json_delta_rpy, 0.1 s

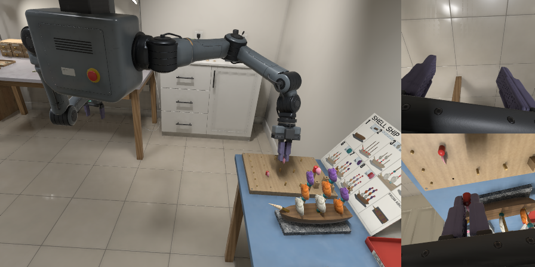R 55 -725 894, -41 -10 -91, 23 -97 0, 11. L 415 370 710, 0 0 -100, 0 100 0, 94. Base. Camera -758 -571 1430, 84 18 -51, 25 -97 6

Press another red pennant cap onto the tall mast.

{"right": {"position": {"x": -15.8, "y": -10.4, "z": 12.8}, "rotation": {"roll": 0.0, "pitch": 0.0, "yaw": 0.5}, "grip": 0.00}}
